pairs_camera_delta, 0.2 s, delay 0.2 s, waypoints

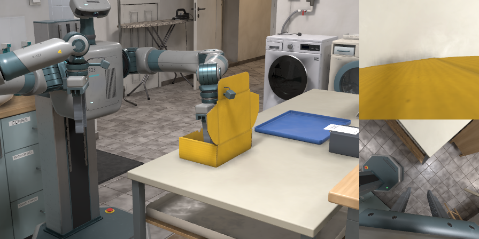R -311 21 1483, 0 96 28, 5 27 -96, 55. L 121 104 1579, 10 97 20, -59 22 -77, 59. Base. Camera 570, 0 -96 -28

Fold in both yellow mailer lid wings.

R: position x=+48 y=-14 z=-10 rotation rx=+0.6 ry=-5.3 rz=-2.9 | L: position x=+0 y=-41 z=-10 rotation rx=+0.6 ry=+0.4 rz=+0.1 | base forward=+0 left=+0 turn_left=+0.0
